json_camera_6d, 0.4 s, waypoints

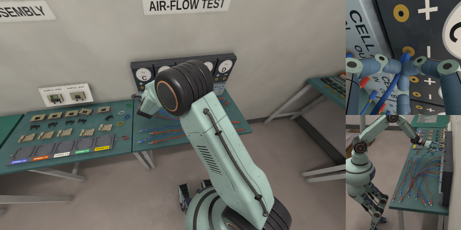R -145 -169 775, -5 -57 82, 61 -66 -43, 2, tips 0 -12 133, 4 2 133, -10 5 134. Base. Head -10 54. Camera 693, 0 -59 -81
{"arm": {"position": [-0.145, -0.169, 0.775], "rotation": [-0.788, -0.480, -0.385, 0.613, -0.663, -0.430], "gripper": 0.002, "thumb": [0.000, -0.012, 0.133], "index": [0.004, 0.002, 0.133], "middle": [-0.010, 0.005, 0.134]}, "base": [0.000, 0.000, 0.000], "head": [-0.175, 0.943]}

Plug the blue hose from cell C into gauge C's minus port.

{"arm": {"position": [-0.146, -0.172, 0.778], "rotation": [-0.789, -0.480, -0.384, 0.613, -0.663, -0.429], "gripper": 0.000, "thumb": [0.000, -0.005, 0.129], "index": [-0.002, -0.001, 0.127], "middle": [0.001, 0.000, 0.127]}, "base": [0.000, 0.000, 0.000], "head": [-0.177, 0.940]}
